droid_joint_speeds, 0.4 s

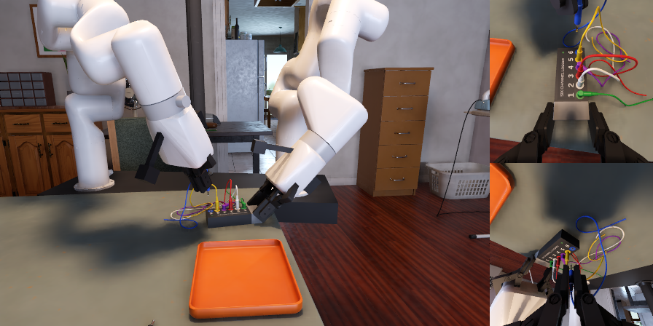R joints 38 39 4 75 23 74 63, 465 143 898, -35 24 -91, -50 -87 -3, 6. L joints 71 -24 -80 156 48 29 -124, 421 261 831, 22 -67 -71, -95 -31 0, 44. Camera 1050 296 1074, -97 -11 -24, -11 99 -1

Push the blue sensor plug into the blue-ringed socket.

[0.02, 0.06, 0.00, 0.07, 0.00, -0.11, 0.02, 1.00, 0.00, 0.00, 0.00, 0.00, 0.00, 0.00, 0.00, 0.61]
